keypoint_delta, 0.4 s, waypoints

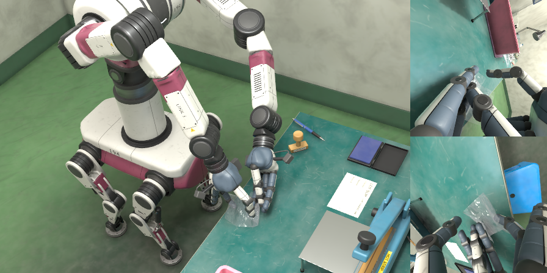R -47 1224 983, 32 92 -22, -60 38 71, 61, tips 0 -42 145, 23 99 132, 0 36 146, -23 102 129. L -1 1218 1000, -19 45 -87, -55 -79 -29, 0, tips 0 -24 141, 23 -9 155, 0 -36 158, -23 -9 155. Camera 1268, -8 69 72, 99 12 0

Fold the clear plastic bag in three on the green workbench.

R491502511516480482516500482t500499500i500503497m500501501r500500500 L506500498505496497499499500t500489493i500500500m500525498r500500500
